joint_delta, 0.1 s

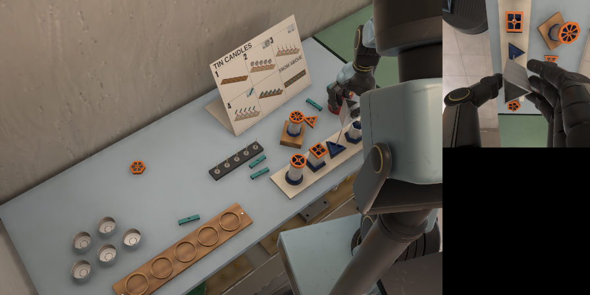R joints 10 21 -7 123 4 37 -40, 566 -142 248, -1 1 -100, 94 35 0, 38, tips 0 -30 175, 30 26 178, 0 31 178, -30 28 178. Torso joints 619. Base. Camera -252 494 1349, 56 -14 -81, -25 -97 0

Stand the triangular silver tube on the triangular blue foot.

R509516499498500484491485t500503499i500500500m500495499r500500500 B500500500
